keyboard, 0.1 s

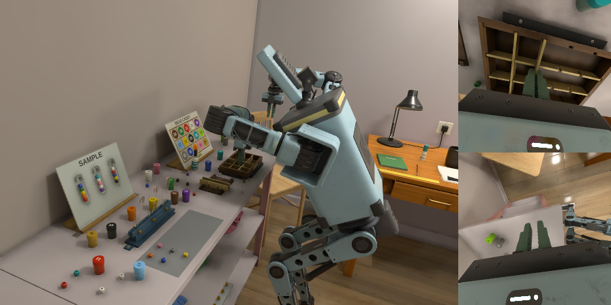R 273 495 1801, 0 100 1, 92 1 -39, 13. L 109 642 1460, 0 100 0, 38 0 93, 3. Base. Camera 677, 3 38 93, 100 -8 0

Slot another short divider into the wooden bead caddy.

L> f3 x3
